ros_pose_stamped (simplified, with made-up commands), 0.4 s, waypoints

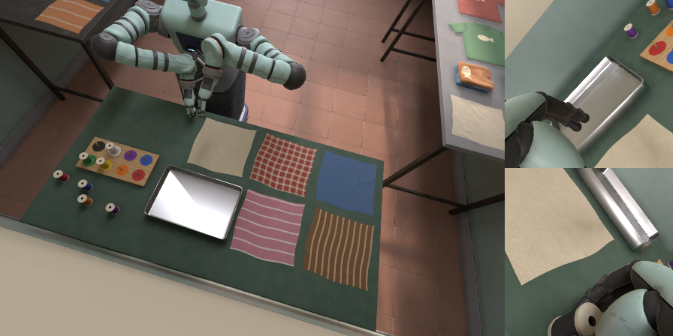R 392 42 815, 0 0 -100, 97 25 0, 27, tips 13 19 105, 18 59 106, 4 59 106. L 486 162 1013, 0 0 -100, -100 0 0, 81, tips 13 10 103, 18 -89 104, 3 -89 105. Base. Camera 1029 430 1754, -42 -4 -91, -26 96 8
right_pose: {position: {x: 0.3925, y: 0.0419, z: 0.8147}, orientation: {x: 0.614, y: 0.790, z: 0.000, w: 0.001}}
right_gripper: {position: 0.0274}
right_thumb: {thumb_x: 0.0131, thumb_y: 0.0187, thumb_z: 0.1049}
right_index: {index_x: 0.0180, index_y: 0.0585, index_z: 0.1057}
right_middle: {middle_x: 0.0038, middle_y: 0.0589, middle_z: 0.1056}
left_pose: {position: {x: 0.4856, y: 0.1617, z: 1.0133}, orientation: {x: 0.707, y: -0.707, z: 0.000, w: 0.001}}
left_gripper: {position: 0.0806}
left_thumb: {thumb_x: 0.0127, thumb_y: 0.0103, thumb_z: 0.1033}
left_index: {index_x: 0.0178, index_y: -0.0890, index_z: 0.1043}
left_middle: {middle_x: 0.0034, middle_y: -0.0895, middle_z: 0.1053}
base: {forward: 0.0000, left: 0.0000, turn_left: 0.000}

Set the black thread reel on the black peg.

right_pose: {position: {x: 0.3927, y: 0.0417, z: 0.8143}, orientation: {x: 0.614, y: 0.790, z: 0.000, w: 0.001}}
right_gripper: {position: 0.0099}
right_thumb: {thumb_x: 0.0135, thumb_y: 0.0328, thumb_z: 0.1011}
right_index: {index_x: 0.0170, index_y: 0.0499, index_z: 0.1033}
right_middle: {middle_x: 0.0037, middle_y: 0.0546, middle_z: 0.1040}
left_pose: {position: {x: 0.4856, y: 0.1618, z: 1.0132}, orientation: {x: 0.707, y: -0.707, z: -0.001, w: 0.001}}
